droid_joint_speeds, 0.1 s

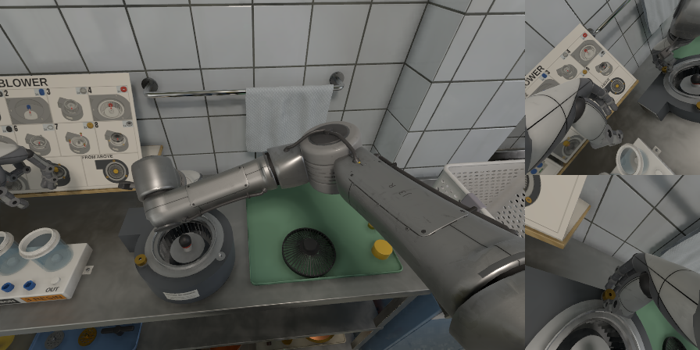R joints 82 8 -90 88 46 -90 119, 614 164 116, -1 1 -100, 96 -28 -1, 17, tips 16 33 134, 26 67 135, 6 65 136, -11 47 60. L joints 36 107 -44 129 82 -38 27, 530 439 278, 0 0 -100, -94 34 0, 40, tips 14 -22 134, 25 -79 135, 7 -79 135, -11 -43 71. Torso joints 749. Base. Camera 138 -2 663, 72 -7 -69, -9 -100 0

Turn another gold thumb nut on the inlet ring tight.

[0.00, 0.02, -0.01, 0.01, -0.05, 0.07, -0.04, 0.83, 0.000, -0.022, 0.001, 0.000, 0.000, 0.000, 0.000, 0.000, 0.000, 0.000, 0.000, 0.000, 0.00, 0.00, 0.00, -0.01, 0.01, 0.01, -0.01, 0.61, 0.000, 0.000, 0.000, 0.000, 0.000, 0.000, 0.000, 0.000, 0.000, 0.000, 0.000, 0.000, 0.000, 0.000, 0.000, 0.00]
